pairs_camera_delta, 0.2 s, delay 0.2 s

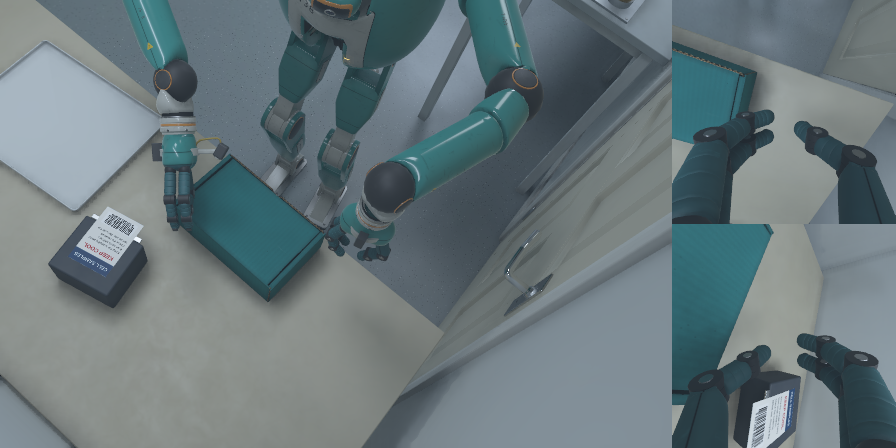R -264 -8 1050, 2 99 16, 4 16 -99, 26, tips 0 -22 146, 12 21 147, -12 21 146. L 30 45 1061, -19 41 89, 90 43 -1, 20, tips 0 19 145, 12 -18 146, -12 -18 147. Base. Camera 1963, 17 -42 -89

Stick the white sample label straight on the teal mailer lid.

R: position x=+0 y=+0 z=+0 grip=-1 thumb thumb_x=+0 thumb_y=+0 thumb_z=+0 index index_x=+0 index_y=+0 index_z=+0 middle middle_x=+0 middle_y=+0 middle_z=+0 | L: position x=+0 y=+0 z=+0 rotation rx=-0.1 ry=+0.0 rz=+0.0 thumb thumb_x=+0 thumb_y=+0 thumb_z=+0 index index_x=+0 index_y=+0 index_z=+0 middle middle_x=+0 middle_y=+0 middle_z=+0 | base forward=-2 left=+4 turn_left=-1.0
